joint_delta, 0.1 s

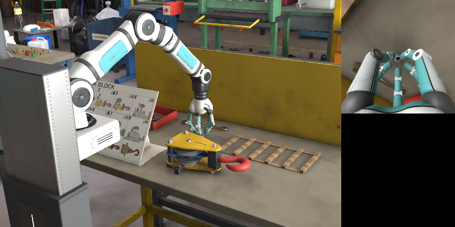R joints 10 54 81 0 46 -100, 676 -106 34, 0 0 -100, 0 100 0, 32, tips 0 -24 147, 23 -7 146, 14 19 147, -14 19 147, -23 -7 146. Torso joints 697. Base. Camera -907 -1144 833, 74 57 -35, 59 -80 -4

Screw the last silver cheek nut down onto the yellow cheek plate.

R501517496500486499501t500500499i500500500m500500500r500499499l500500500 B500500500
